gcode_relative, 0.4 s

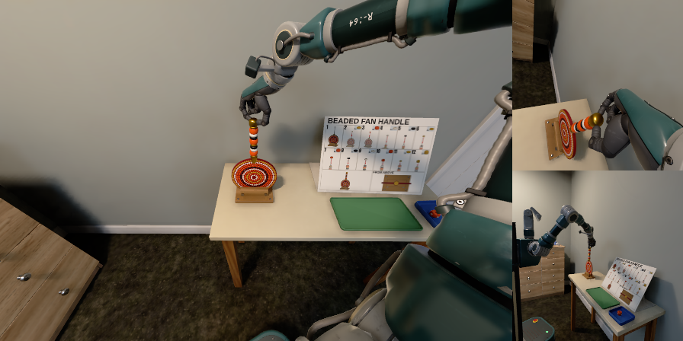R 560 -235 312, -2 0 -100, 94 34 -2, 11, tips 16 29 106, 17 65 108, 6 45 62, -10 42 56, -22 42 51. Base. Head -25 42. Camera 128 -39 556, 67 -31 -67, -42 -91 0

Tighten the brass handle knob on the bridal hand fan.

G91 G1 X0.9 Y1.2 Z-0.1 A0.7 B0.0 C31.6 S15.1
M100 (thumb) -2.4 -9.1 2.2
M100 (index) -1.2 10.0 3.2
M100 (ring) 0.2 -1.1 0.1
